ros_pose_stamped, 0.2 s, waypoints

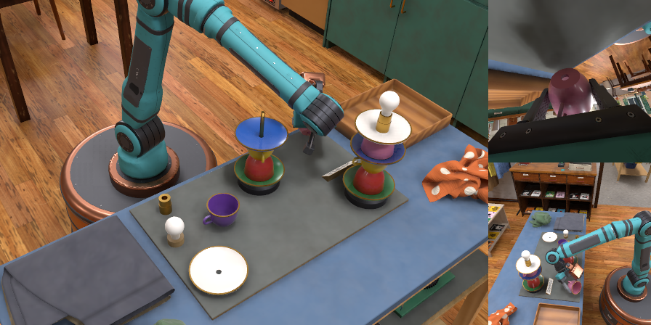R 550 347 74, -64 37 -67, -50 -87 0, 73. Camera 1503 -449 1022, -63 39 -67, 50 87 3
pose: {position: {x: 0.5502, y: 0.3474, z: 0.0742}, orientation: {x: -0.884, y: 0.235, z: 0.391, w: 0.104}}
gripper: {position: 0.0732}

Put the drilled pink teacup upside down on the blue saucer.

pose: {position: {x: 0.5501, y: 0.3476, z: 0.0896}, orientation: {x: -0.884, y: 0.234, z: 0.389, w: 0.106}}
gripper: {position: 0.0635}
